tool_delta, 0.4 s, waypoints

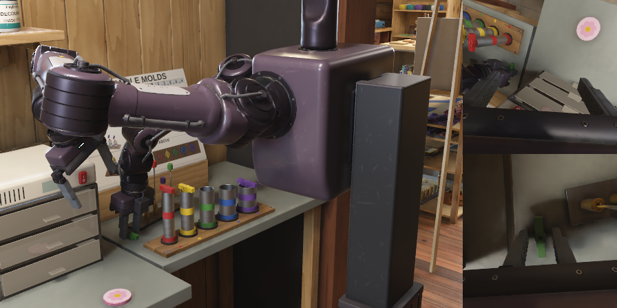R -272 633 1396, -16 98 13, 62 0 78, 33. L -296 415 1159, 24 91 33, -47 41 -78, 110. Base. Camera 654, 0 29 96, 100 1 0

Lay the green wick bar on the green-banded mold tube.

R500500500500500500470 L500500500 B500500500
